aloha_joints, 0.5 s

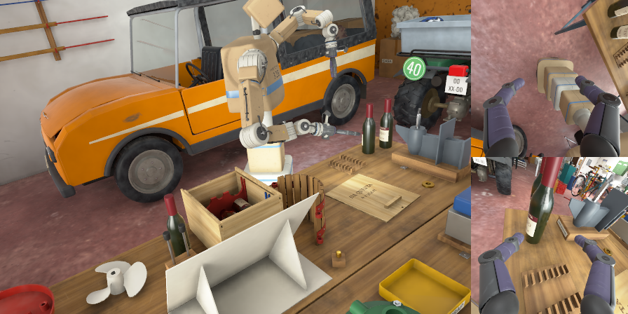R joints 1 41 -54 116 29 -24 98, 426 -179 129, 89 34 -31, 43 -86 28, 86, tips 0 -52 146, 0 51 147. L joints 131 50 -123 114 -66 25 -110, 374 296 291, 6 -20 -98, 11 -97 21, 86, tips 0 52 146, 0 -51 147. Torso joints 552. Base. Camera 305 -1642 730, -26 87 -42, 97 22 -14
[2.294, 0.869, -2.153, 1.982, -1.159, 0.439, -1.913, 0.68, 0.000, 0.052, 0.146, 0.000, -0.051, 0.147, 0.023, 0.710, -0.944, 2.026, 0.509, -0.421, 1.714, 0.68, 0.000, -0.052, 0.146, 0.000, 0.051, 0.147, 0.552, 0.000, 0.000, 0.000]

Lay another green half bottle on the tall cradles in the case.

[2.292, 0.867, -2.153, 1.980, -1.158, 0.439, -1.913, 0.68, 0.000, 0.051, 0.146, 0.000, -0.052, 0.146, -0.052, 0.079, -0.955, 1.696, 0.940, -0.255, 1.525, 0.68, 0.000, -0.052, 0.146, 0.000, 0.051, 0.147, 0.552, 0.000, 0.000, 0.000]
